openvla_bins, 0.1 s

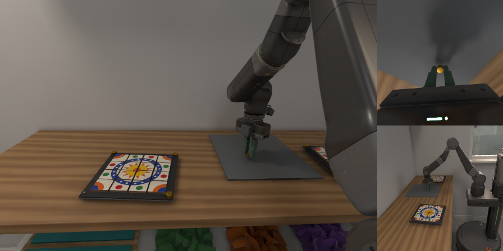R 221 99 757, -2 94 34, 64 28 -72, 17. Base. Camera 387, 3 -94 -34

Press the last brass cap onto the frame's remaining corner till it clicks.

114 125 120 128 127 128 21 128 128 128
